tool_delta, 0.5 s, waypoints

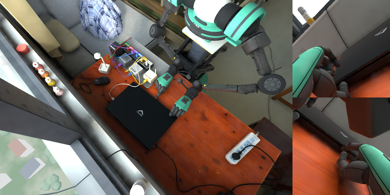R 65 891 432, -33 88 -34, -60 -47 -64, 0, tips 33 78 95, 30 115 119, 5 40 64, -10 38 59, -22 37 55. L 127 852 268, -42 78 -47, 52 63 57, 22, tips 16 -21 106, 16 -73 108, 6 -44 74, -10 -40 66, -22 -39 60. Base. Camera 878, -3 91 41, 100 3 0

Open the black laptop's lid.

R499500509502499500500t500500500i498482505m500500500r500500500l501500500 L500496503500500500501t500500500i500500500m500500500r500500499l500500499 B500500500
